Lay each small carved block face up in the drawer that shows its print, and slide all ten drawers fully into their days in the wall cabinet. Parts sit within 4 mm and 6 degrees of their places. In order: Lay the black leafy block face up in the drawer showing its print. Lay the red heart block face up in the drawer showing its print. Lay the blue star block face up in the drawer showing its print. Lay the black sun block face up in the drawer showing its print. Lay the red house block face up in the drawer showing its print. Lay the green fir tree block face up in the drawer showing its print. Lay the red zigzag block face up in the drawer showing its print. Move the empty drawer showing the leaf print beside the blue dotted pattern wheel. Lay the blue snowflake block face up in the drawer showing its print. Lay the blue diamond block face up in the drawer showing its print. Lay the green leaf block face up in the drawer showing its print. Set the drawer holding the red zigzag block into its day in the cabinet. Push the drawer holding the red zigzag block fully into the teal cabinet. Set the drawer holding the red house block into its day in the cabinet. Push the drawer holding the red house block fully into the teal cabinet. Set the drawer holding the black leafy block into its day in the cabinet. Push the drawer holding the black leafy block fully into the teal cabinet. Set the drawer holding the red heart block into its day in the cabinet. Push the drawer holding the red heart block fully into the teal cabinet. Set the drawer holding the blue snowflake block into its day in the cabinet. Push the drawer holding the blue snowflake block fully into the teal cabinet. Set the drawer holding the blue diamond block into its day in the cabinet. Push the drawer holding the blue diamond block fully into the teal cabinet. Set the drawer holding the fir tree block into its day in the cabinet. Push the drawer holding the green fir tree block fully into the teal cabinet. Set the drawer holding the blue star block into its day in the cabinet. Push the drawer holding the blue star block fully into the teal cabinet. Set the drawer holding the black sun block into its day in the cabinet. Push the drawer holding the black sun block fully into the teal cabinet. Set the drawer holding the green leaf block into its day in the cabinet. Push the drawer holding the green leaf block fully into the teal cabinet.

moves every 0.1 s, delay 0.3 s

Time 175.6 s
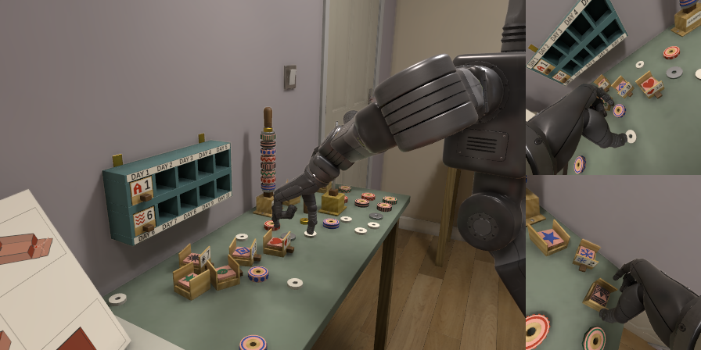C517 R557601605500600500412500548044t515506624i515587626m506543574r490540566l478539559e655534582 L516588449500600500591500458044t515494624i515413625m506456574r491460566l479461559e548510366

hold
hold
R501499501
hold
R502499501
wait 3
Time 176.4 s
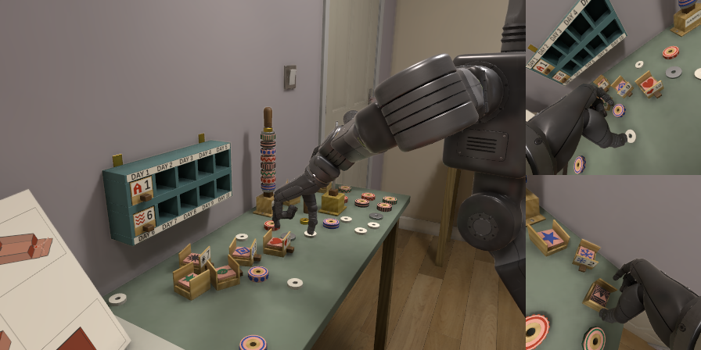C517 R557600605500600500412500548044t515506624i515587626m506543574r490540566l478539559e655534582 L516588449500600500591500457044t515494624i515413625m506456574r491460566l479461559e549510366

R500506500
R499513500
R500518500
R501519501
R501514501
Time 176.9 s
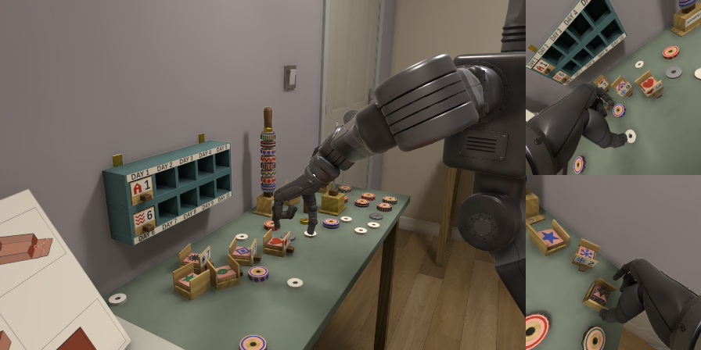C517 R557602605500600500412500548044t515506624i515587626m506543574r490540566l478539559e654535581 L516588449500600500591500458044t515494624i515413625m506456574r491460566l479461559e549510366

R501509500
hold
R500501500
hold
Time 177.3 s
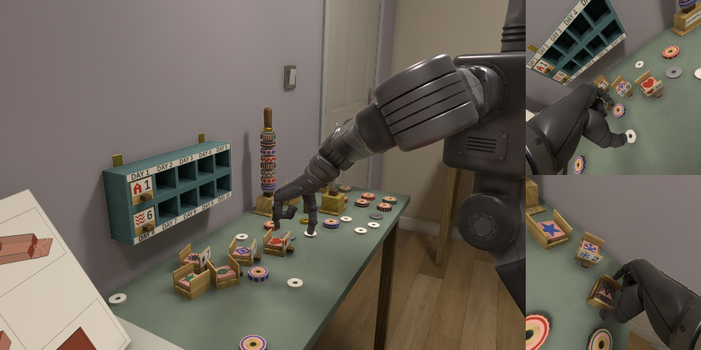C517 R557609605500600500412500548044t515506624i515587626m506543574r490540566l478539559e653538580 L516588449500600500591500458044t515494624i515413625m506456574r491460566l479461559e549510366

hold
hold
Rt500506500i500495500
Rt500512500i500490500
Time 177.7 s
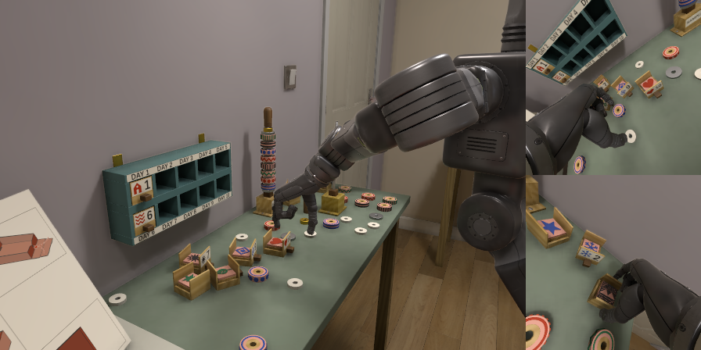C517 R557609605500600500412500548044t515506624i515587626m506543574r490540566l478539559e653538580 L516588449500600500591500458044t515494624i515413625m506456574r491460566l479461559e549510366

Rt500503500i500498500
Rt500509499i501492499m500500499r500501499l501500499
Rt501517498i502483498m500500497r500500497l501500497
Rt502523496i503477496
R502492499500499500500t502522497m500500497r500500497
